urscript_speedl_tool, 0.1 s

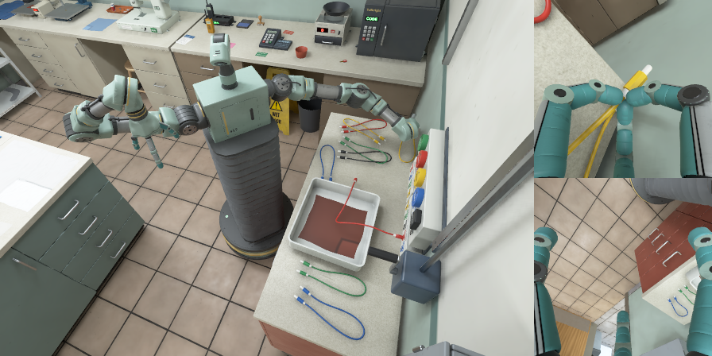R -442 691 684, 0 100 0, 98 0 -18, 142, tips 0 -82 147, 71 41 147, -71 41 147. L 665 1065 1121, 42 53 74, 28 -85 44, 5, tips 0 13 130, 10 -3 132, -7 -2 133. Base. Camera 1132, -6 79 61, 100 8 0

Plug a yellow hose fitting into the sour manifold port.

speedl(in_tool([0.000, 0.000, 0.000, 0.00, 0.00, 0.00]), a=5) # right
rq_move(0) # right
set_thumb([0.000, 0.000, 0.000]) # right
set_index([0.000, 0.000, 0.000]) # right
set_middle([0.000, 0.000, 0.000]) # right
speedl(in_tool([0.071, -0.052, -0.141, 0.23, -0.22, 0.15]), a=5) # left
rq_move(255) # left
set_thumb([0.000, 0.000, 0.000]) # left
set_index([0.000, 0.000, 0.000]) # left
set_middle([0.000, 0.000, 0.000]) # left
set_base([0.000, 0.000, 0.00])
